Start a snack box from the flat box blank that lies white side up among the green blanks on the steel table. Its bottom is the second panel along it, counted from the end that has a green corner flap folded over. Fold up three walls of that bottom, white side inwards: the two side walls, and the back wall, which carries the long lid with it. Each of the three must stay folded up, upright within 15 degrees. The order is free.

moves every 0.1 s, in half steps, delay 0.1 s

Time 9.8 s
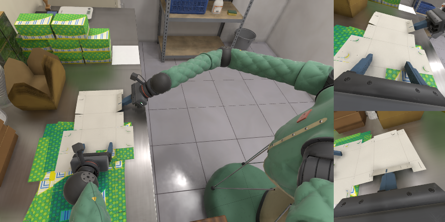C553 R465668383417555488485500599000e603655472 L453668331490552585599500511090e530607185

R486482523499500514500
R490486515 L504504496
hold
hold
hold
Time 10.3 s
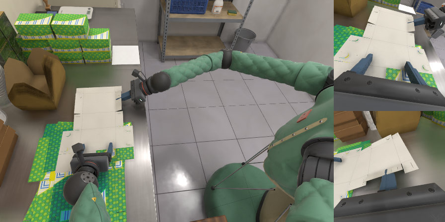C553 R462665387413547487485500599000e606659473 L453668330490552585599500511090e530607185

hold
R500468498500498500500
R499436492e480456500
R500414476500494500500
R502410458500492500500
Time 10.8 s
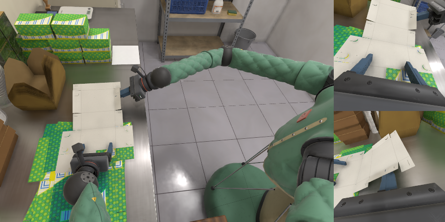C553 R462657386413547486484500599000e605655474 L453668330490552585599500511090e530607184

R506414440500488500500
R508426424500486500500
R509440414500486500500e457464465
R510452401500486500500e454472457
R515468397e453484449
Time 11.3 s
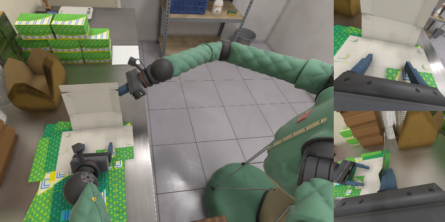C553 R463638367415547476473500596000e596643469 L453668330490552585599500511090e530607185

R516486397e454500443
R516504401e458512441
R516520405e462524440
R514532419e471532447
R513540433e477532453
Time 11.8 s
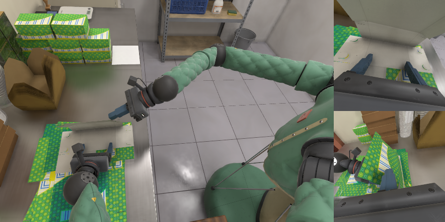C553 R467639341416547474471500596000e585642456 L453668330490552585599500511090e530607185

R508526461
R508510485
R512488521
R521478546 L506504501
R545486551500504496500
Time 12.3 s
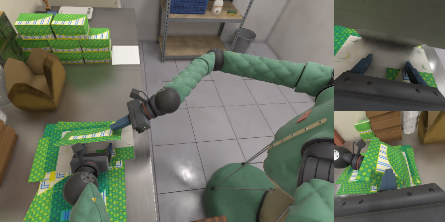C553 R469643337416547474471500596000e583646451 L452668330490552585599500511090e530607185

R564508539503508490500e525498535
R561536516503510486500
R544556500503512486500 L504504496
R516568485503514488500
R496566478501514492500
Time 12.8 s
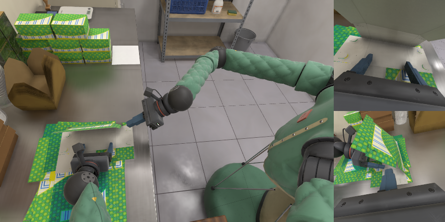C553 R481651343418555482479500598000e588648459 L453668330490552585599500511090e530607185

R492538483
L504504498
hold
R504496500
hold
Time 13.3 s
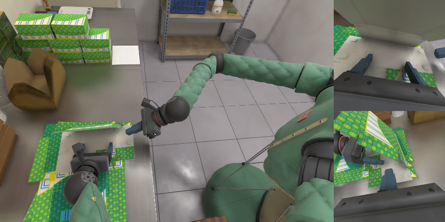C553 R480658340419557486484500599000e587653454 L453668331491552585599500511090e530607185

R502498500
hold
R502498500500502500500
R502498498
hold
hold
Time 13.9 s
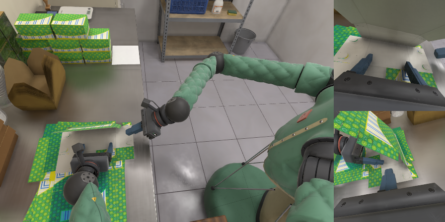C553 R480658340419557487484500599000e587653453 L453668330490552585599500511090e530607185

hold
R487496505500498500500e494494495
R473496509500496500500e494488497
R472496523
R478498538
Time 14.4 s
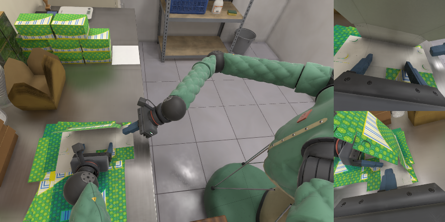C553 R476658341419557486483500598000e586651453 L453668330490552585599500511090e530607185

R485498549
R491496551
R496496544
R497496532 L502500498496500500460
R498498518 L494486497496498500460
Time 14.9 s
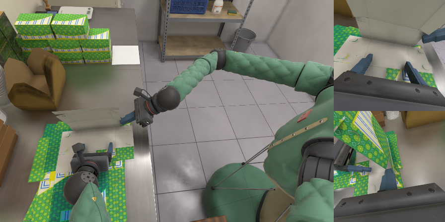C553 R472658353419557485482500598000e590651459 L453668330490552585599500511090e530607185

R500498504 L480470498496498500460e484480518
R500504476 L456462500496496498461
R495510447 L436470501496494498500
R481520430e460508440 L425480506498494498500
R465524426 L423490510498494498500
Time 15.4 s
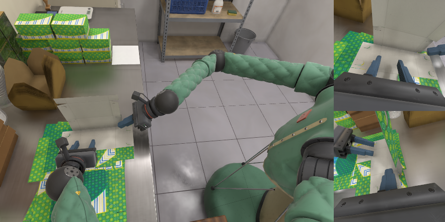C553 R470660347419557485482501598000e588652457 L441662330489555583599499514046e527600189

R462522436 L424502518496494498500
R467518452 L429506527496494498500
R479514472 L444510539498494498500
R491514487 L461512546498494498500
R500512496 L479510550
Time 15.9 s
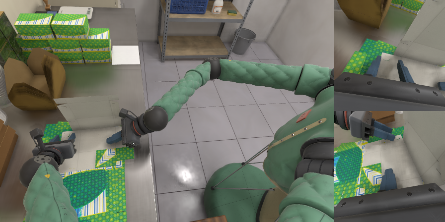C553 R462667334419557486483500598000e580654443 L422665338487557581598496519046e515591206

R502512498 L489506551
L497502534e475494546
R502508498 Le485492531
L506494479
L511492449
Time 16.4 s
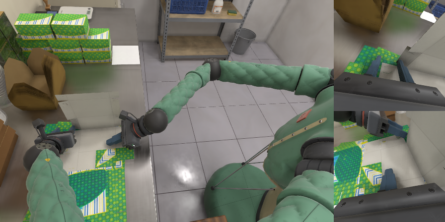C553 R462668333419557485483500598000e580655442 L419667346486557581598495520046e509587216

L513494427
L515496427
L511502451
L506506481
L502506496
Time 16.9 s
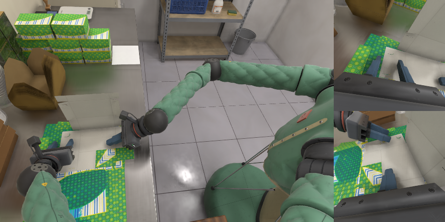C553 R462668333419556486483500598000e581655442 L422667331486557581598496520046e516591204

R502508502 L502506500
hold
L504502498
hold
R502508500
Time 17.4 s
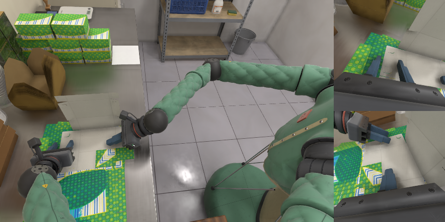C553 R462668333419556485482500598000e580655442 L422668331485557581598496520046e516592204

L504502500
L508500501
L512498499
L514498501
L512496501
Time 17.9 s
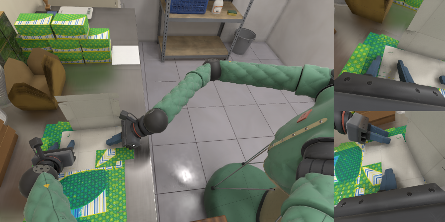C553 R462668333419556485483500598000e580655442 L423668331486557581598496520046e516592203

L510492503
L512488503
L512482503501492488500
L510476503502484478500
L508470505505482472500
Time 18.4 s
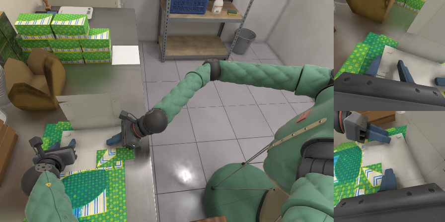C553 R462668333419556485483500598000e580655442 L424666331485557581597491524047e517590203

L510470505505480468500
L512472505505480470500
L516472506505482472500
L523474506
L535476508498500496500
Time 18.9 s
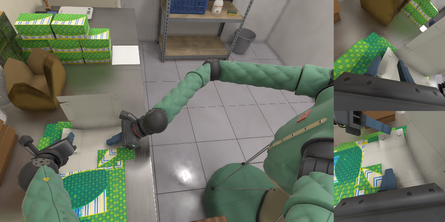C553 R462668333419556485483500598000e580655442 L425659332484557581586467539047e518583204

L556478508497512512500
L570482507496518524500
L578490508495522528500
L581498510493522527500
L567498509495520526500
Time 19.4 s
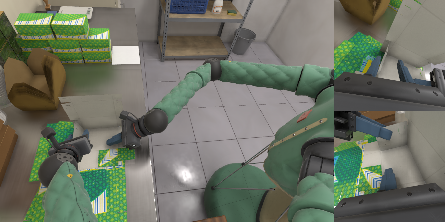C553 R462668333419556485483500598000e581655442 L440655334485557581595484529046e524581198

L556498506496518522500
L534498503499510514500
L512496501
L496500498500504502500
R502506502500500496500 L486506497498504504500
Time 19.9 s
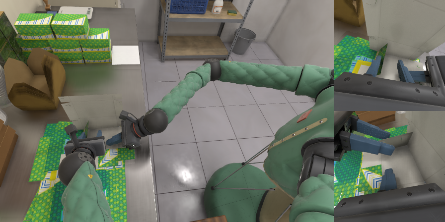C553 R462668333419556485483500598000e580655442 L449655336485557581598498519046e527582194

R510492503504500482500 L488518501498502504500
R522478504505500468500 L495524508
R534470505506500462500 L502530504
R545470509508500461500 L502528498500502502518
R551476509508500461500 L489522487499506508500
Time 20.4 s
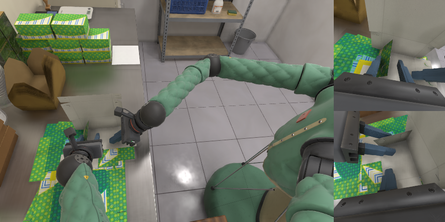C553 R466665334433573488483500599000e578648441 L446662336486558581598500518046e524585196

R554484507506500460500 L476512479499508512500
R557490510506500460500 L480510482
R557494510506500462500 L495508493
R559498512506500460500 L502508500
R559502510506500460500 L504508500
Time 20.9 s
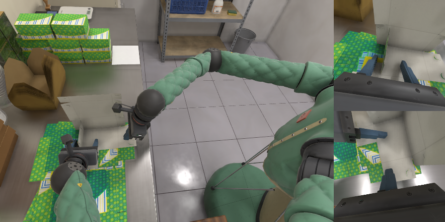C553 R480662337462592493483500598000e575639440 L442667333486557581599505513064e523591195

R557506510508500463500 L504504498
R557512510508500461500e490494481 L504504498
R549520509506500460500e489472487
R541526508506500464500e487452489
R526516505504500476500e489466487
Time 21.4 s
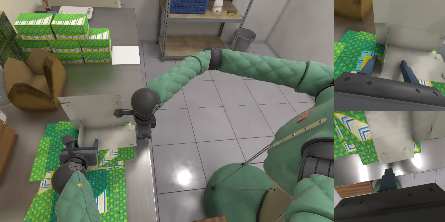C553 R494666339496600499482500598000e573634438 L442668333486557581599505514064e523592195

R510504501e493494487
Re495502489
hold
R500498500
R486504497500502500500
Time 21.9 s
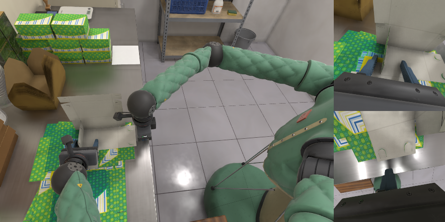C553 R496668340503600501482500598000e572629437 L442668333486557581599505514064e523592195

R473508493
R478512496
R492512499
hold
R504498500
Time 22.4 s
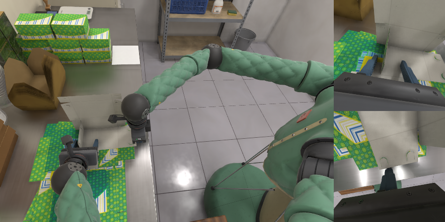C553 R492671339504600501483500599000e571630434 L442668333486557581599505514064e523592195

hold
hold
R500500500
R496500500
R492500499
R492498497
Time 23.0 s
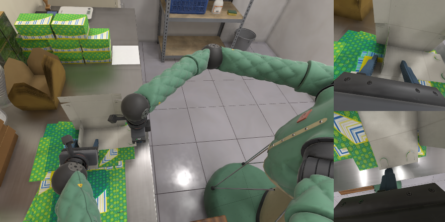C553 R491671339504600501483500599000e571630434 L442668333486557581599505514064e523592195

R494494497
R496490500500500504500
R494486501496500518500
R494484501495500532500
R494482499494500538500
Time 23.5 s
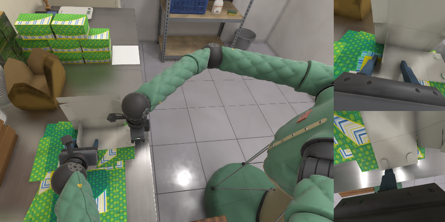C553 R489669338496600499483500599000e571629435 L442668333486557581599504514064e523592195

R492480499494500538500
R490478499494500538500
R488476499494500538500
R480476496494500538500
R470476495492500537500
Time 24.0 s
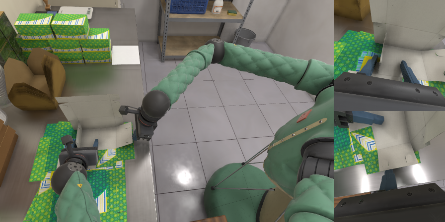C553 R486664338463593494483500599000e576629445 L442668333486557581599505514064e523592195

R459476492492500537500
R448478493494500538500 L504504498
R443484492494500538500
R439490490494500538500
R441494490494500540500
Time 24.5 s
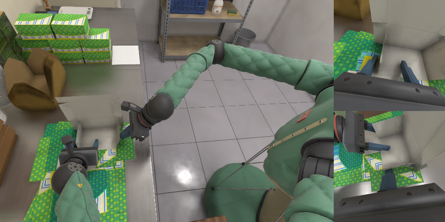C553 R473660336434574489483500599000e578632447 L442668333486557581599505514064e523592195

R452496493494500538500
R472498497495500530500
R496498500496500520500
R530498505
R557494508
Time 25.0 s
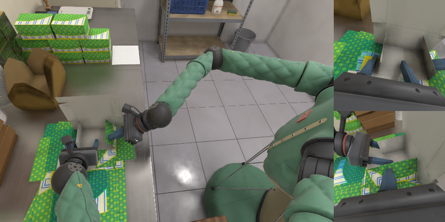C553 R465660334418555486483500599000e579641446 L442668333486557581599504514064e523592195

R575480512
R577474512e521494534
R552480507
R522490502
hold
